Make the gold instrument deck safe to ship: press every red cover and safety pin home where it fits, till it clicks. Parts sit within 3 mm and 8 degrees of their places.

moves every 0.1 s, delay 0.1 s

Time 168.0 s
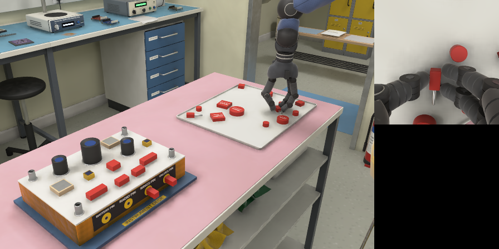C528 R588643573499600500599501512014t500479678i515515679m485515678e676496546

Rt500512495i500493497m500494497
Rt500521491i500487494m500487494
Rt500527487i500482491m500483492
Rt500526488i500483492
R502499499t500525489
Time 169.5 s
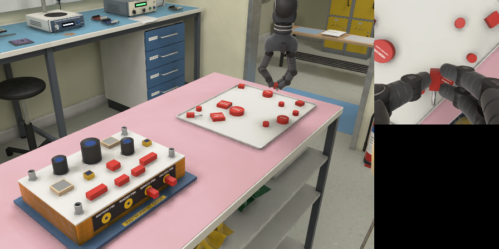C528 R578611557500600501599501488010t500481676i515514678m485514677e677488545

R467471452499520500500
R466475451499520500500e467489507
R466478450499521499500
R465480450499521499500
R464484448499521500500
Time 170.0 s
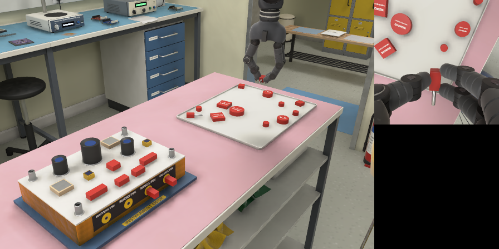C528 R560598532500600500588500452010t500481676i515514678m485514677e659483549

R463486448500522500500e451490505
R465488448500522500500e446474502
R464489448499522500500e441467498
R465492449499522500500e443478496
R465494448499522500500e444492495
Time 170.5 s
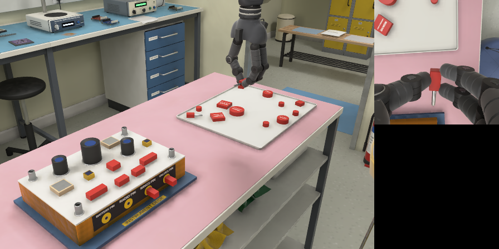C528 R542592508500600501564501424010t500481676i515514678m485514677e634473550

R465496448499522500500e444499493
R464497448499522500500
R464500448500522500500
R464501448500522501500e443506485
R464504447500522501500e443507482
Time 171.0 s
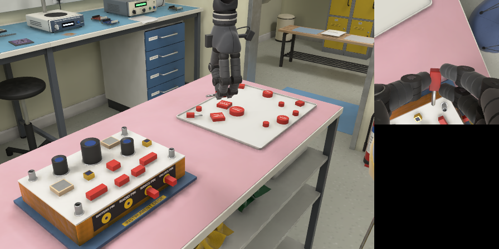C528 R521591478500600500524500403010t500481676i515514678m485514677e594471543

R464505448500522501500e444509479
R465508448500522500500e444513476
R465510449499521500500e446515473
R466513450500521501500e448518471
R467517450500521501500e449517468
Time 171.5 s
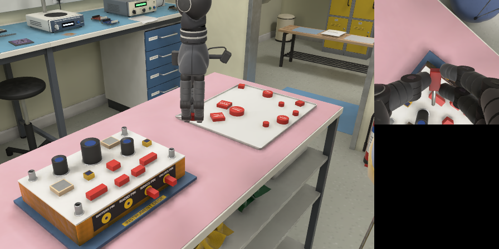C528 R501596451500600500484500401010t500481676i515514678m485514677e561477528

R468521451500520501500e450505464
R469524454500519501500e454507463
R470528457500519501500e461521467
R472535459500518501500t500523490i500482492m500483492e465533468
R476541465500515502500
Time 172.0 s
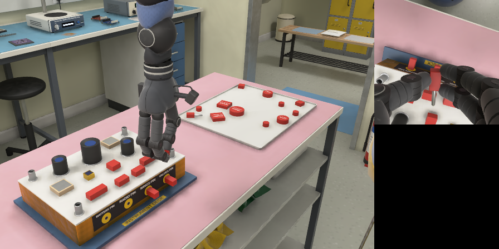C528 R484610426500600500449500414010t500481676i515514678m485514677e536486507

R481545471500512501500
R488543480500508501500
R494538488500504501500
R498528495500502502500e499520496
R500519499
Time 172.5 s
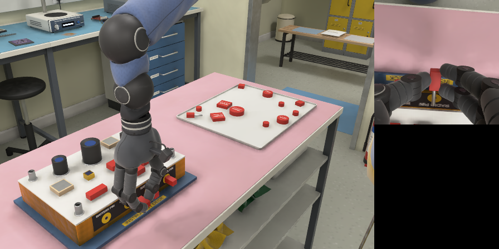C528 R476632415500600500435500424010t500481676i515514678m485513677e528503497

R500509500
hold
hold
hold
R500499500499499501500
